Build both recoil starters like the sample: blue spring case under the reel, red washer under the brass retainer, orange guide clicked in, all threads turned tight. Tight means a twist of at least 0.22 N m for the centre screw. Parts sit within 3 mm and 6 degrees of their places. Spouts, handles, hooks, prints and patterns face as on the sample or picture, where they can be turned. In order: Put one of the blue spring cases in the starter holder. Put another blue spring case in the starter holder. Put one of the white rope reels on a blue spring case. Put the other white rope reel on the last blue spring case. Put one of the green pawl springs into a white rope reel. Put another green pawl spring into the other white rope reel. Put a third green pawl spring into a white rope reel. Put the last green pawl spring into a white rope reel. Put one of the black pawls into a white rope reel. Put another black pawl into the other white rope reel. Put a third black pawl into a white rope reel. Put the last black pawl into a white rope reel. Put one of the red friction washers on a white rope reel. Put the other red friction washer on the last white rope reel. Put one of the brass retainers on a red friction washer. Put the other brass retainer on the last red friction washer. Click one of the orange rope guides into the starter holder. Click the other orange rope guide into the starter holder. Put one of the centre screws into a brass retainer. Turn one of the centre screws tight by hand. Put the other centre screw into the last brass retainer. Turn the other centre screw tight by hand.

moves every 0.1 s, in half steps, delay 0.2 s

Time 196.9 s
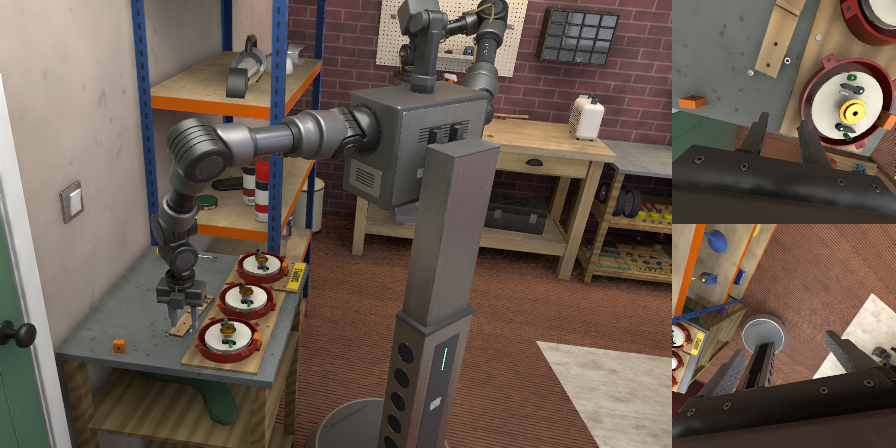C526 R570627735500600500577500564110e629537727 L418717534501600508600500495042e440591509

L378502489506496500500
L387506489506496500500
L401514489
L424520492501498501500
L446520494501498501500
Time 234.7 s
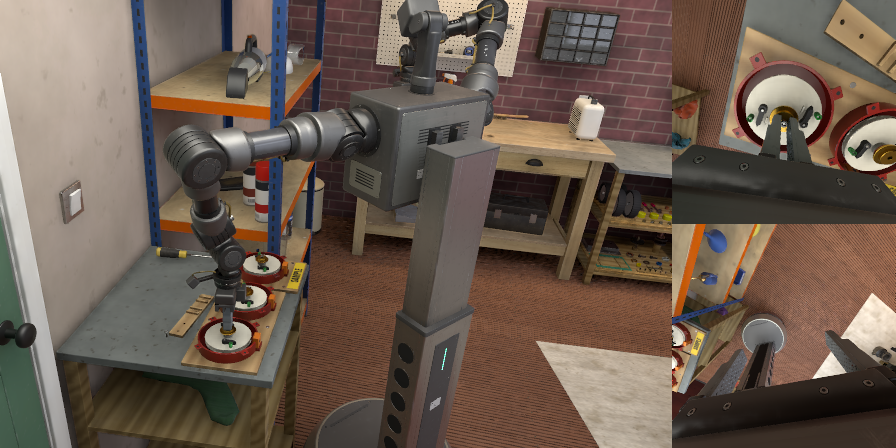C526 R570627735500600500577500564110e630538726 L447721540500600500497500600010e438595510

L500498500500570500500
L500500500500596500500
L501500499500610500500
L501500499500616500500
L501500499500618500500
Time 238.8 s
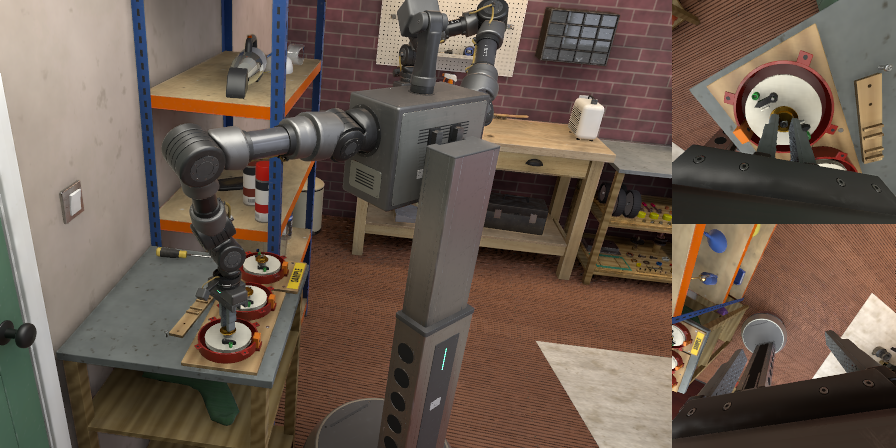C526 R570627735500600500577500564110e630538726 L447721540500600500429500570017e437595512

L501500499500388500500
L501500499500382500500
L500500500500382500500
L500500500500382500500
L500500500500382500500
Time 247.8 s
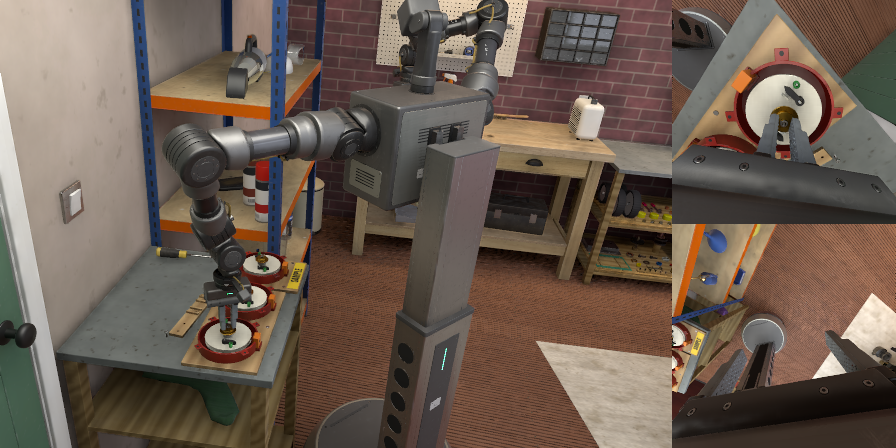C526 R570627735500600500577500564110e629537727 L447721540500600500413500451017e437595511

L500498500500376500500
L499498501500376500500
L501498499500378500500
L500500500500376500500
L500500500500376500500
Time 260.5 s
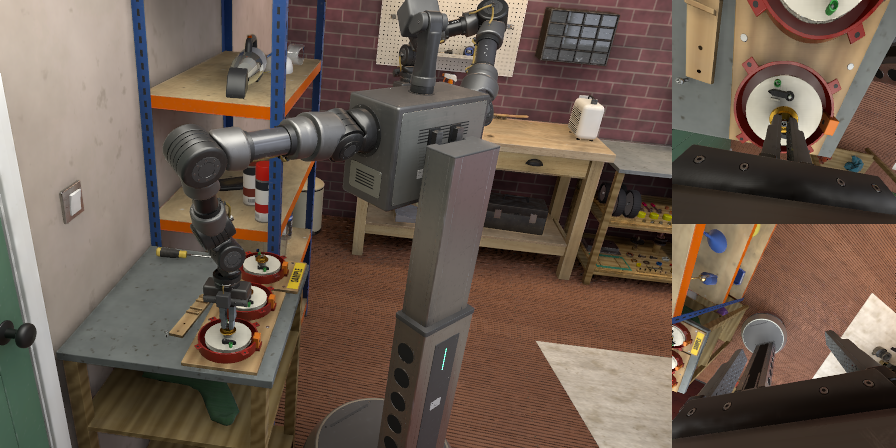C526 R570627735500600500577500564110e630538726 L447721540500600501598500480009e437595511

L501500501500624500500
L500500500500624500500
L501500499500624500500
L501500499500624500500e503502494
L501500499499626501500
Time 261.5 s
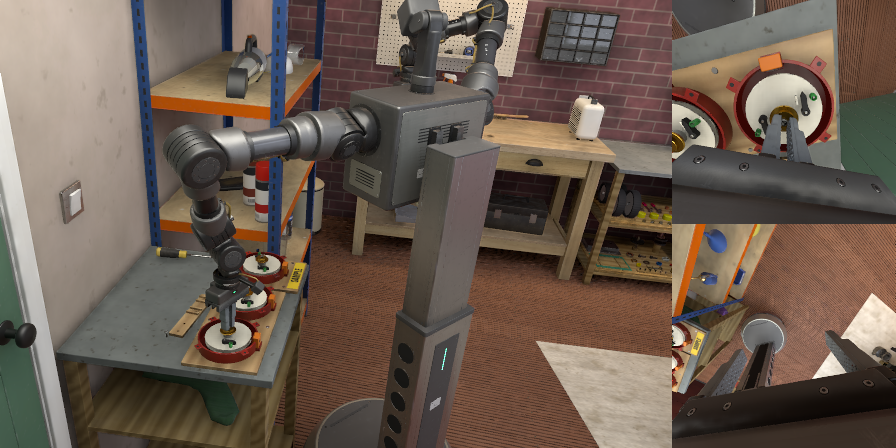C526 R570627735500600500577500564110e629537727 L447721540500600500439500421010e437595511

L501502499500624500500
L499502499500624500500
L500502500500624500500
L500502500500614500500
L499502499500598500500
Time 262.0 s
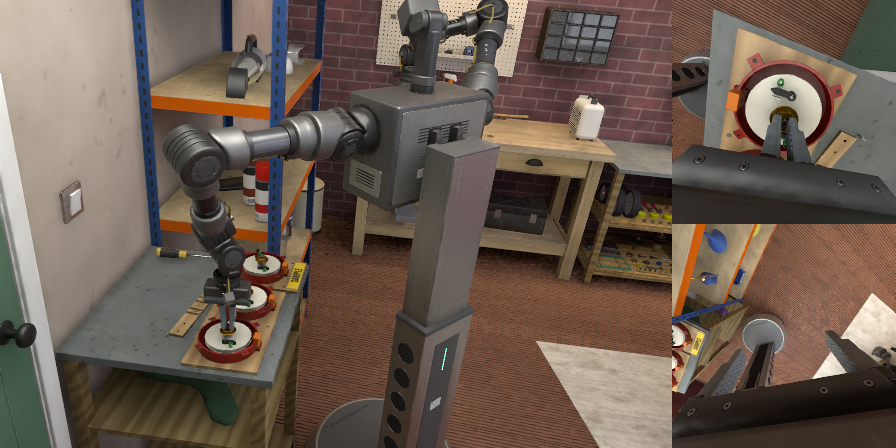C526 R570627735500600500577500564110e629537727 L447721540500600500401500510009e437595511

L500502497500568500500
L499502499500536500500
hold
hold
hold
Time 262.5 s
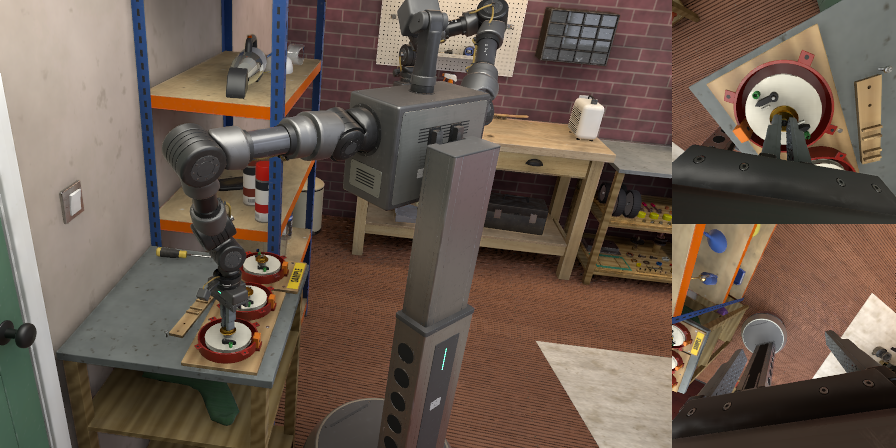C526 R570627735500600500577500564110e629537727 L447721540500600500430500571009e437595511

L499502499499500501510
hold
hold
L500500500
L500496500
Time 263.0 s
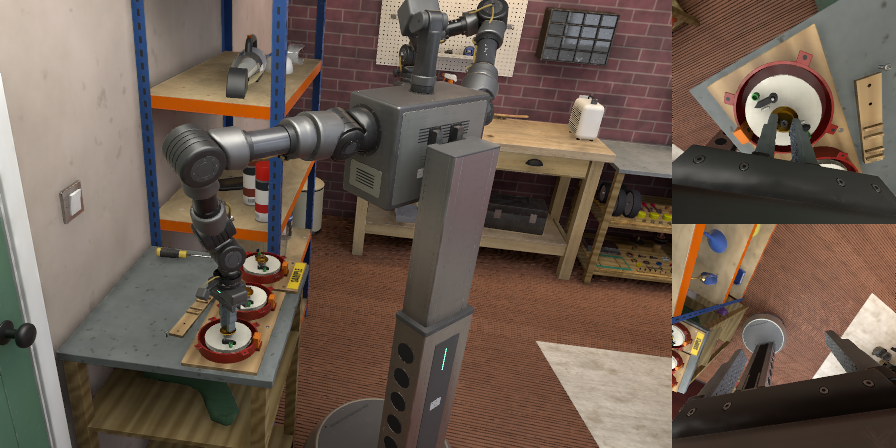C526 R570627735500600500577500564110e629537727 L447721540499600500431500572019e437595511

L501488501
L496480501500494500500
L486476503500484500500
L469480506501470499507
L451488507501452499500
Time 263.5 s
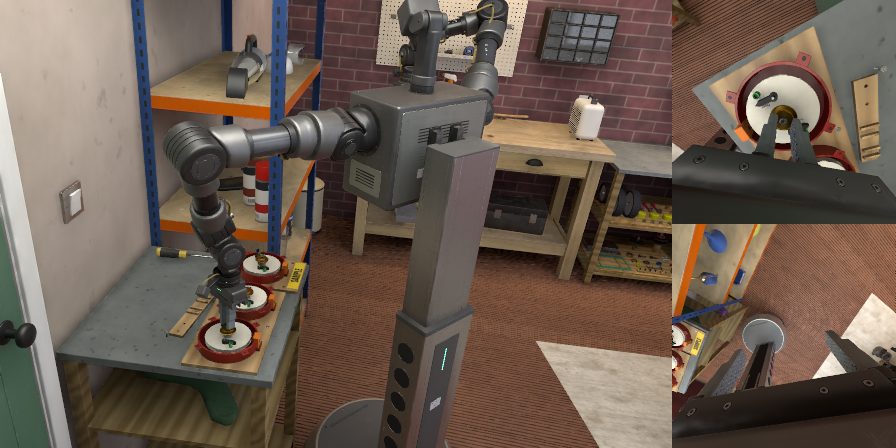C526 R570627735500600500577500564110e629537727 L446719540499600500429500570019e437594511

L434496510500436500500e501508499
L422500513500424500500
L417502516500418500500
L415500514500416500500
L414506513500416500500
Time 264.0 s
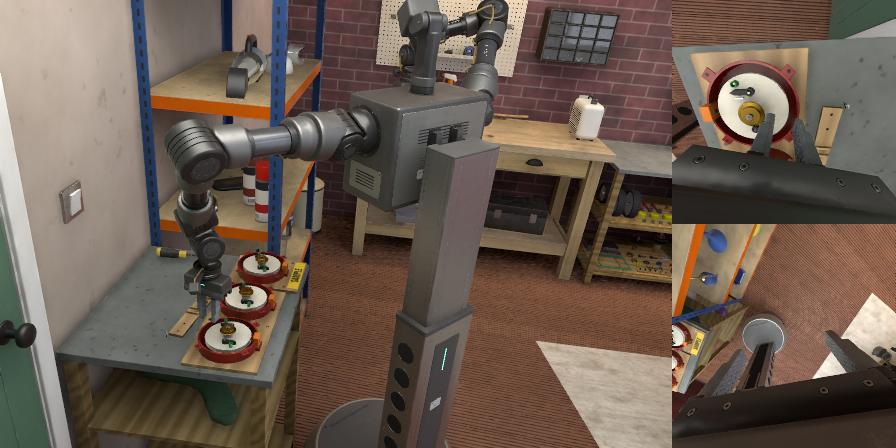C526 R570627735500600500577500564110e630538726 L432717542500600500405500531026e438593510

L415512514500418500500
L422522513500424500500
L431528513500432500500
L443532509499444501500
L456530507499456501500
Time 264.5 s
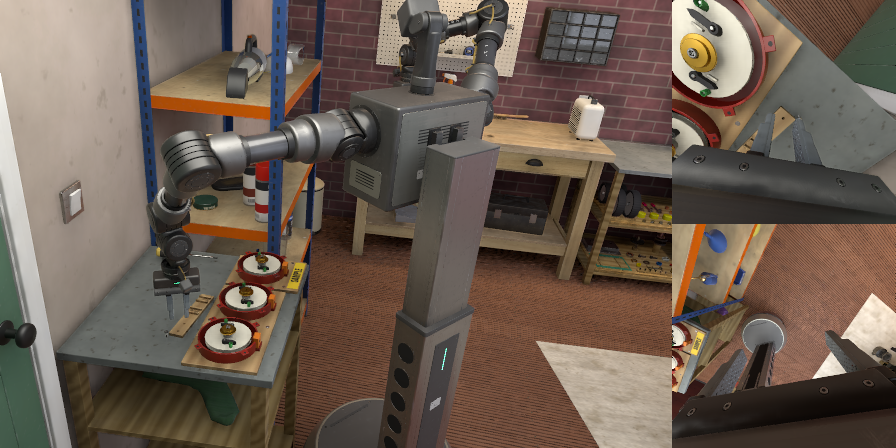C526 R570627735500600500577500564110e630538726 L413720546501600500406501465026e435599514

L472522506499472501500
L486514503500484500500
L494506500
hold
L499500499
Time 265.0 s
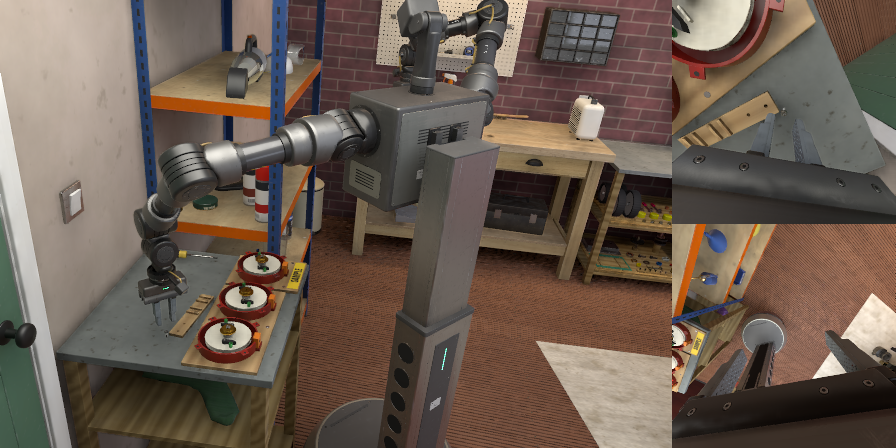C526 R570627735500600500577500564110e630538726 L405725547501600500420501440026e432607519

hold
L500500500
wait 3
L500502500
L501508501
L501516501
L503522500
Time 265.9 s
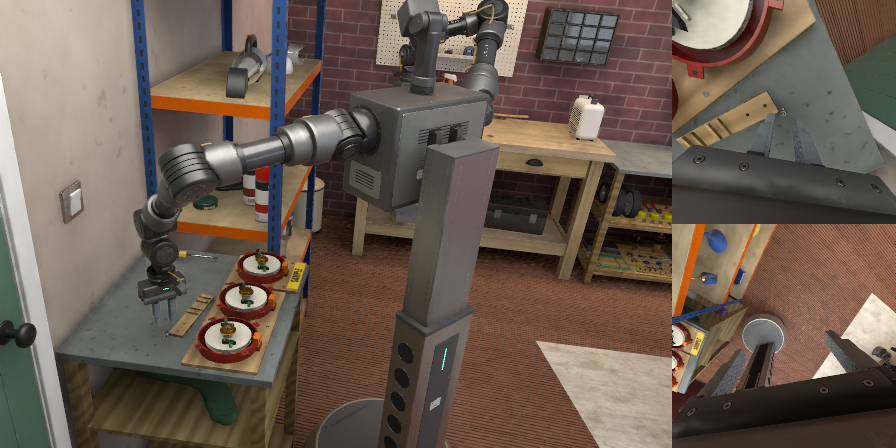C526 R570627735500600500577500564110e630538726 L404726547500600500420500440026e431608519

L501526499
L500526500
L500522500
L501518501
L501514501
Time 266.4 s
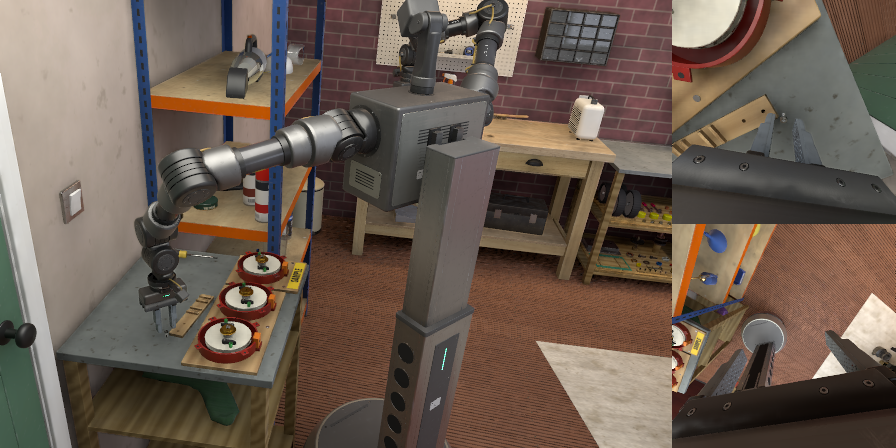C526 R570627735500600500577500564110e630538726 L405731547500600500420500441026e431611520

L500510500
hold
hold
L500500500
L500500500500500500482
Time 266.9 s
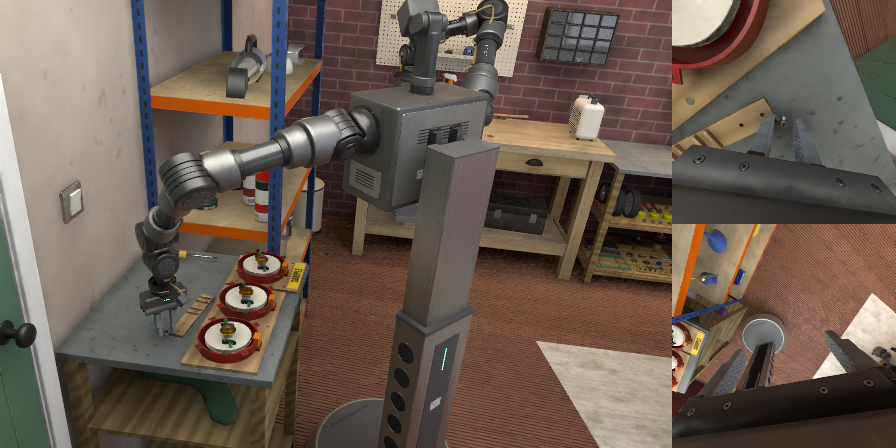C526 R570627735500600500577500564110e630538726 L405734547500600500420500441026e431613522

hold
hold
hold
L500500500500500500497
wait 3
L500494500
L500486500
L501468501500496500500
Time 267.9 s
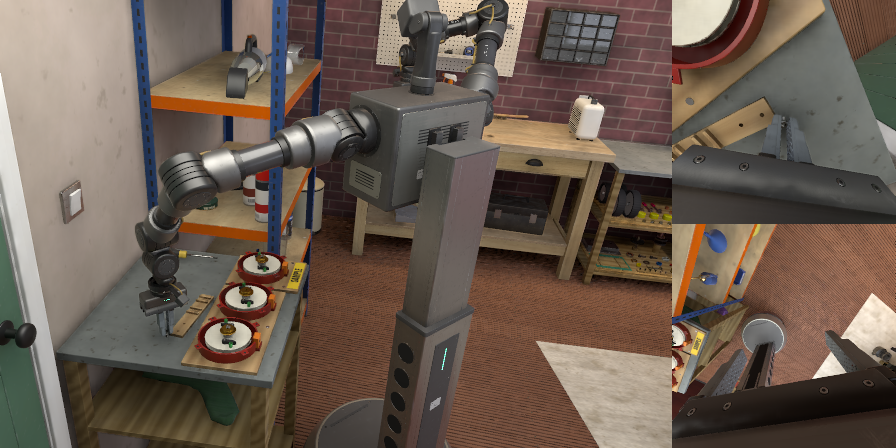C526 R570627735500600500577500564110e630538726 L405734547500600500420500441010e431614522

L506450506500488500500
L513432510500474500500
L521422516500460500500
L528420523500442500500
L534428528500428500500
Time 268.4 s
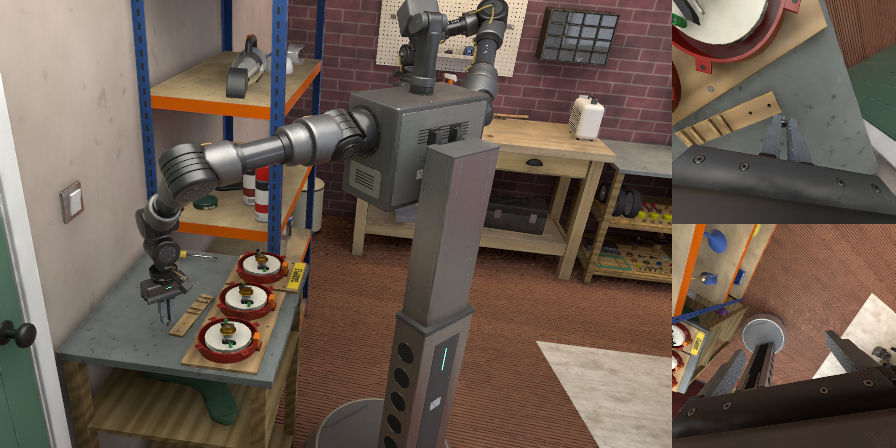C526 R570627735500600500577500564110e630538726 L406723548500600500427500432010e432607519

L538446532500420500500
L541464532500416500500
L541482532500416500500
L540494534501414499500
L540500534501414499500
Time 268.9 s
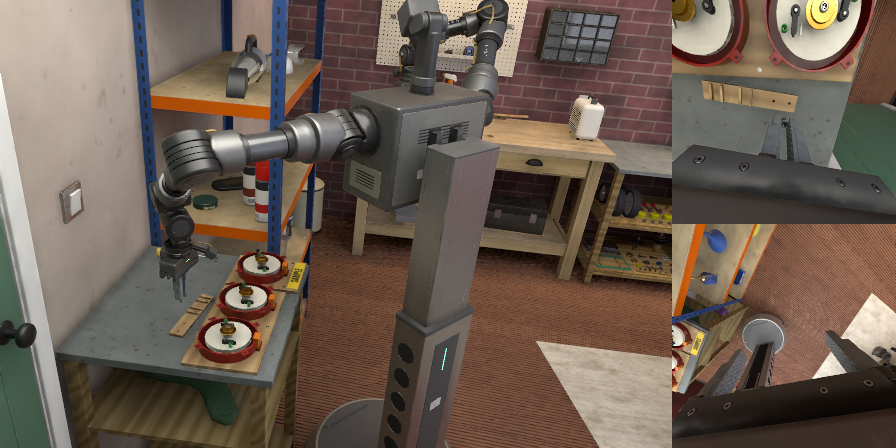C526 R570627735500600500577500564110e630538726 L415709555499600500479500402010e434598514

L541502535501414499500
L541500535499414499500
L541500532499416499500
L541500532500414500500
L541500532500414500500
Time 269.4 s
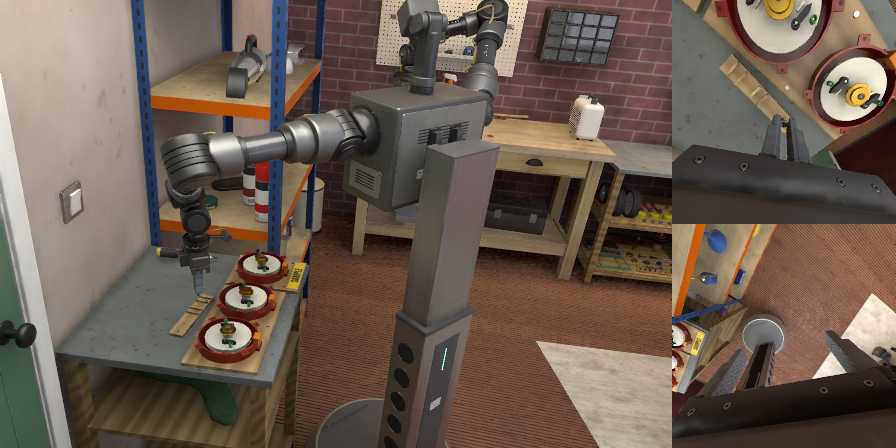C526 R570627735500600500577500564110e630538726 L424709563500600500547500412010e433600516

L540500534500414500500
L540500534500416500500
L541500532500414500500
L541500532500416500500
L541500532501414499500e487524527
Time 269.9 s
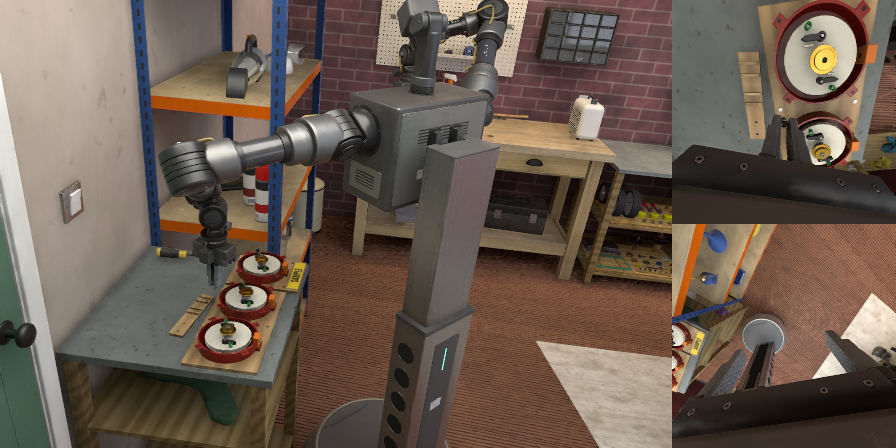C526 R570627735500600500577500564110e630538726 L434709571500600500593500462010e431606519

L540500534501416499500
L540500534500414500500
L541500532499416499500
L540500531499420499500
L535500530500426500500
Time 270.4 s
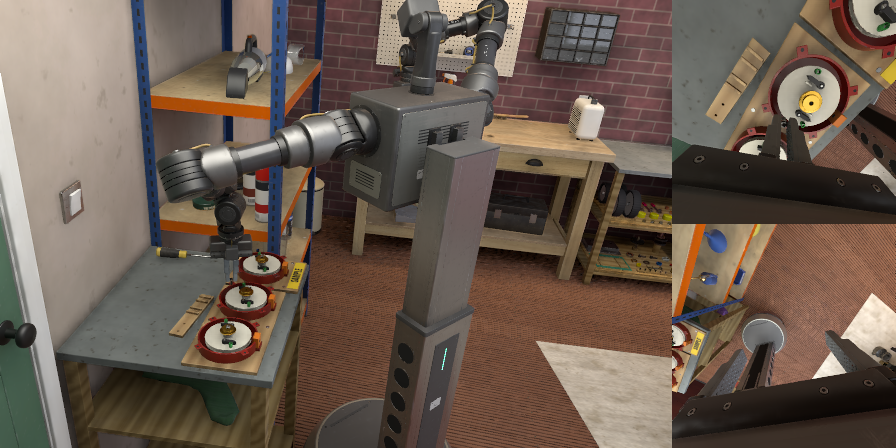C526 R570627735500600500577500564110e630538726 L443709579500600500595500531010e428612525

L530504524500438500500
L524508518500450500500
L516512513500466500500
L511512508500478500500
L503510503
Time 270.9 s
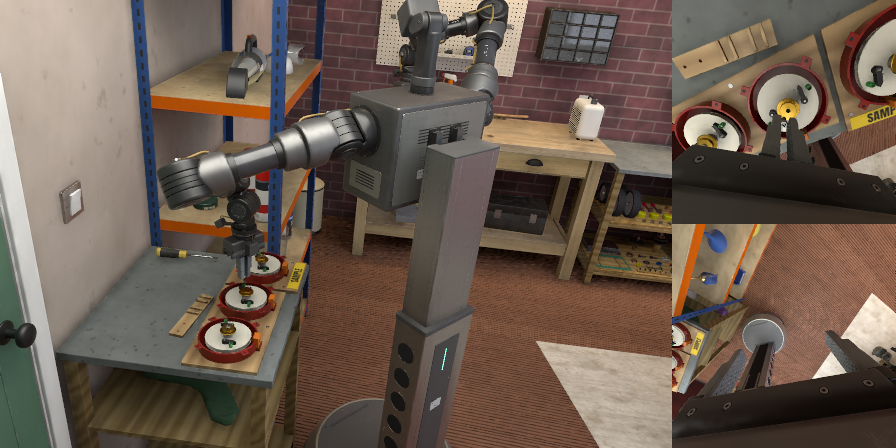C526 R570627735500600500577500564110e630538726 L451710585500600500567500574010e425620533

L501504501500496500500
L500502500
hold
hold
hold
hold
